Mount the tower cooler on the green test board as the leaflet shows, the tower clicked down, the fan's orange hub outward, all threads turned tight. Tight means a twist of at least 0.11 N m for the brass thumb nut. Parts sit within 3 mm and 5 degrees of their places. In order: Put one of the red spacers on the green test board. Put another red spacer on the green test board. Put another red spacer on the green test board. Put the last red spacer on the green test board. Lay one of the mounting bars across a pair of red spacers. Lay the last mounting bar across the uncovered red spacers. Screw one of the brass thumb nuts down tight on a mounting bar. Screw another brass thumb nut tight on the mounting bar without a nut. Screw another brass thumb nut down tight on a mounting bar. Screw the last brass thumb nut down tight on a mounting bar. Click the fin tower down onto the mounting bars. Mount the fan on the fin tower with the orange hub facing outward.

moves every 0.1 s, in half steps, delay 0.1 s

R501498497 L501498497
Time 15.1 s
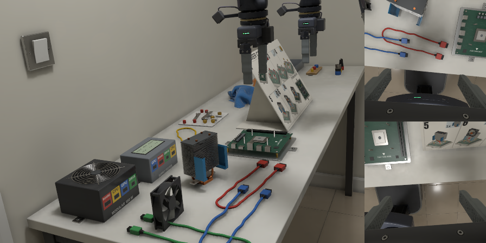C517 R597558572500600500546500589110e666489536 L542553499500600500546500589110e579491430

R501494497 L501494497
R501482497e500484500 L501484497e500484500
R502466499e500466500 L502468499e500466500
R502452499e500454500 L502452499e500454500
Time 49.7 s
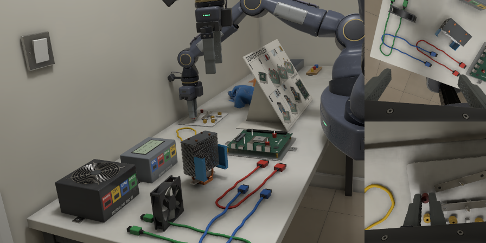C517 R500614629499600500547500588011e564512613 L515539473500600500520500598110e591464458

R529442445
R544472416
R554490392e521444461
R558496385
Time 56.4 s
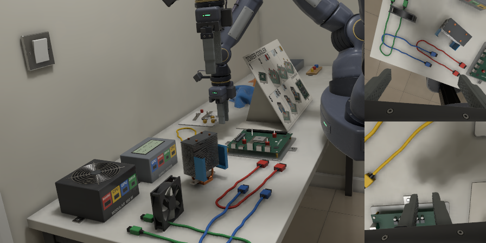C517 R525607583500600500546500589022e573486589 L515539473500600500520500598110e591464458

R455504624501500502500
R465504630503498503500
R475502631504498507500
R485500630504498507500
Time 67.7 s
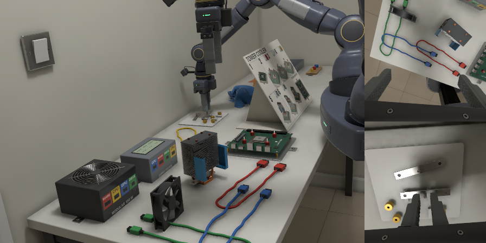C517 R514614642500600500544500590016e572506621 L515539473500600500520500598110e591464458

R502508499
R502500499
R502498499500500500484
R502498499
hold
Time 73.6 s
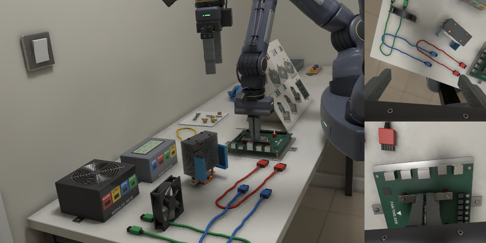C517 R547611546500600500412500548003e571487581 L515539473500600500520500598110e591464458

hold
hold
hold
hold
R500480500500500500503
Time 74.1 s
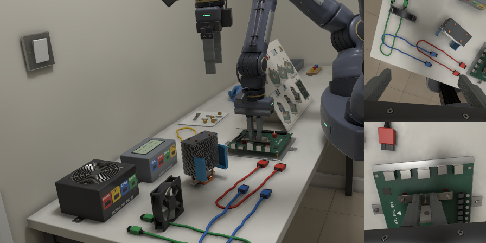C517 R547612546500600500412500548014e571487581 L515539473500600500520500598110e591464458

R497466505500502500500
R486466525500512500500
R473478547500522500500
R452490575500536500500
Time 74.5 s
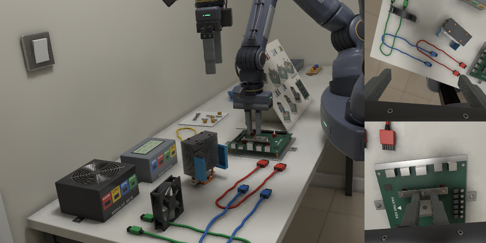C517 R546607548500600500414500551017e574484584 L515539473500600500520500598110e591464458

R438498600500546500500
R429504612500552500500
R431504612500552500500
R429504614501554502500
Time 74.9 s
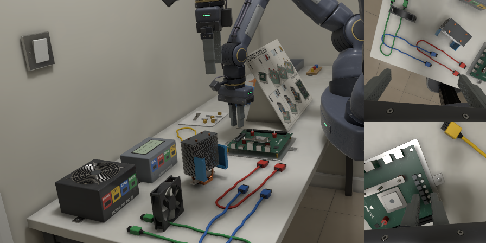C517 R534606566500600500433500574017e574486594 L515539473500600500520500598110e591464458

R430502616501554502500e491532552
R438502622501554504500
R446502631502556506500
R459504631502554508500
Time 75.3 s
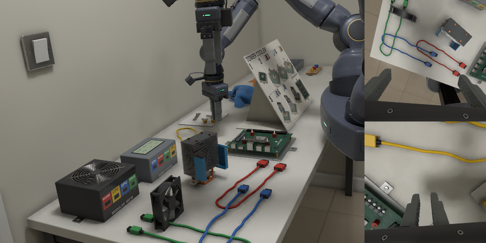C517 R519607590499600500466500594017e573492605 L515539473500600500520500598110e591464458

R468504627502552508500
R471502630503552510500
R473502630501552510500
R472502628501550512500
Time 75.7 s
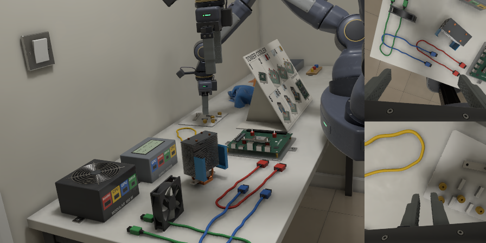C517 R511608618495600502504498600017e573497613 L515539473500600500520500598110e591464458

R474504619501546510500
R479500591500536508500
R488500557500524506500
R495498526
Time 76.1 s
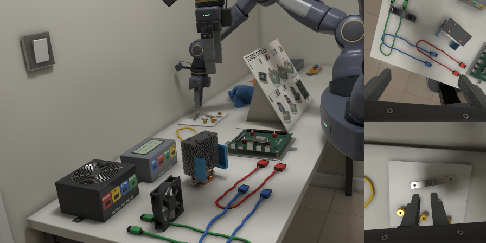C517 R506609642490599505536499593017e573504621 L515539473500600500520500598110e591464458

R500498508
R502498499
R502498499500500500500
hold
hold
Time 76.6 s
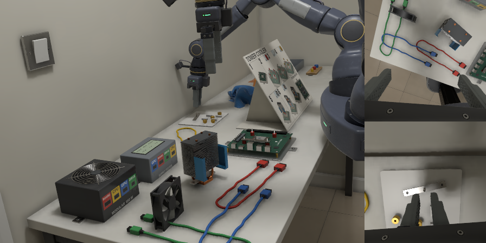C517 R505608645488599505541500591017e573505622 L515539473500600500520500598110e591464458

hold
hold
R503498497
hold
R501498498
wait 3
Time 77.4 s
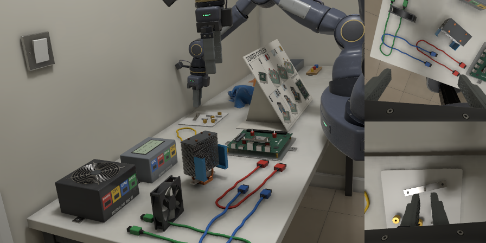C517 R505608645488599505541500591017e573505622 L515539473500600500520500598110e591464458

R500518500
R498536501
R498548501
R496542501
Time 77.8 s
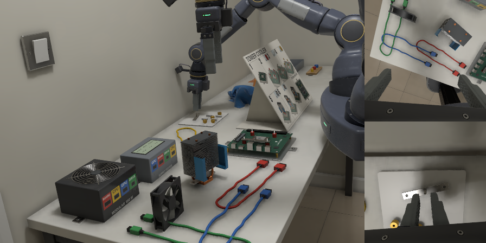C517 R504613645488599505541500591017e572508622 L515539473500600500520500598110e591464458

R498526501
hold
hold
R502498499500500500483
R502498499
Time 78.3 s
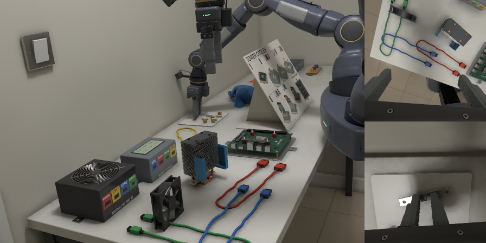C517 R504618645488599505541500591017e570512623 L515539473500600500520500598110e591464458

hold
hold
hold
hold
hold
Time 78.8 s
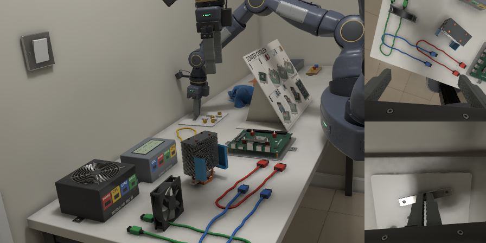C517 R504618645488599505541500591003e570512623 L515539473500600500520500598110e591464458

hold
R502480499
R501458498
R504432491
R510424475
R520440443499500498500
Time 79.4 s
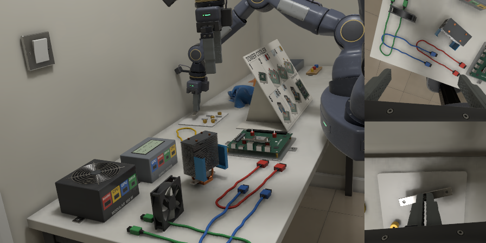C517 R504611645488599505541500591003e572507622 L515539473500600500520500598110e591464458

R529468409498500494500
R536490387498500492500
R541496377497500495500
R544498372497500495500
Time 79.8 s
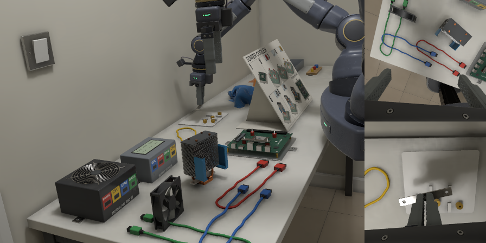C517 R509603628491599504541500591003e575495614 L515539473500600500520500598110e591464458

R542498373497500495500
R542500371496500493500
R541500375496500493500
R544498372496498493500e498482447
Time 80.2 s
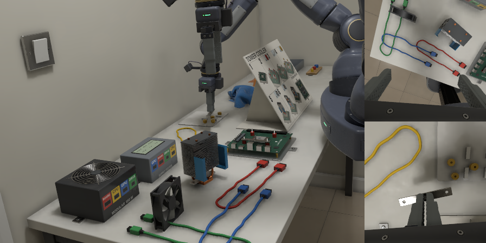C517 R518603602495600502541500591003e575488602 L515539473500600500520500598110e591464458

R549498373497490495500
R562498392496460499500
R578500413494428502500
R589498437493404506500
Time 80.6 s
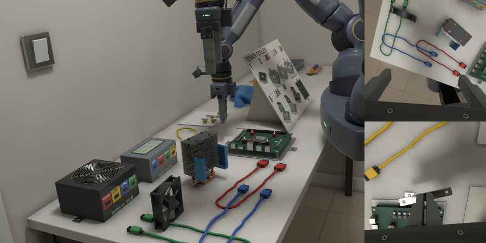C517 R528603577498600500530501595003e576483591 L515539473500600500520500598110e591464458

R589498460494394508500
R587500470497388511500
R583502471497392513500
R566508476499414511500
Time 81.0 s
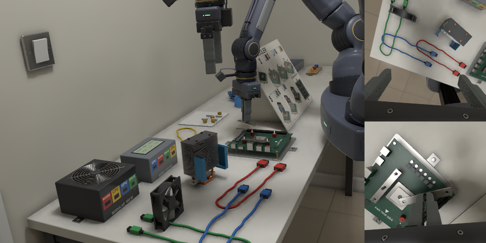C517 R546603566495600494457503590003e583478595 L515539473500600500520500598110e591464458

R549512483498436509500
R527510493499466504500
R512504499
hold
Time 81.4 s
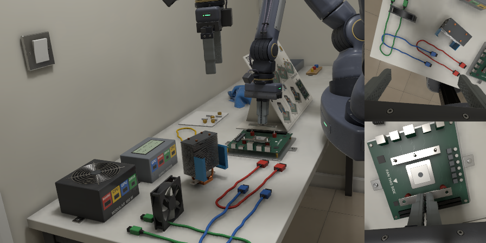C517 R556605562492599489420500561003e584477596 L515539473500600500520500598110e591464458

hold
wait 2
R501500502
hold
hold
